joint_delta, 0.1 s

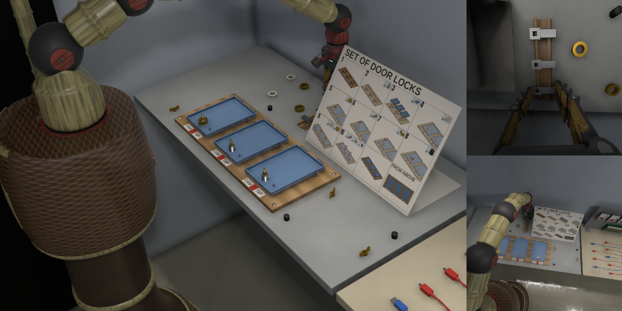R joints -7 67 14 48 0 51 -11, 811 99 853, 0 0 -100, -31 95 0, 51. Torso joints 349. Base. Camera 86 -1443 1959, 19 77 -61, 95 -31 -10

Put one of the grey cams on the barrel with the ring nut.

R500497500502501501500491
